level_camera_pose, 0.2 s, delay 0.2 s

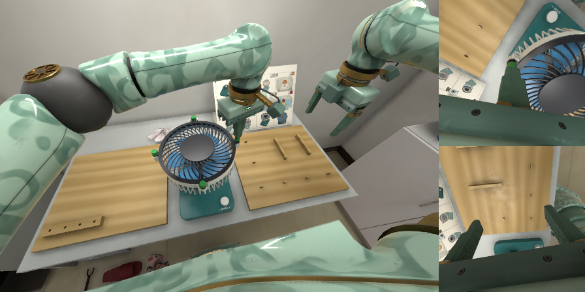R 301 294 322, 0 100 0, 33 0 -94, 92. L 54 318 293, 0 100 0, -85 0 -53, 0. Base. Camera 1366, 0 79 61, 100 0 0
R575574330500600500533500406092 L514580323500600500415500447000 B500500500

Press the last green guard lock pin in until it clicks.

L514584323500600500415500448000
